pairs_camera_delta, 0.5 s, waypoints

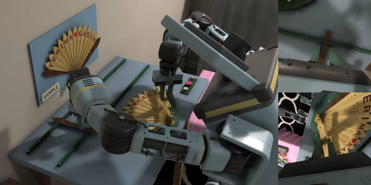R 108 19 1404, -3 82 57, -98 10 -20, 18. L -212 119 1327, -2 82 58, -42 52 -75, 30. Base. Camera 1700, 3 -82 -57

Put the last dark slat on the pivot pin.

R: position x=+9 y=+2 z=-2 rotation rx=-0.1 ry=+2.0 rz=+1.3 grip=-6 | L: position x=+0 y=+0 z=+0 | base forward=+0 left=+0 turn_left=+0.0
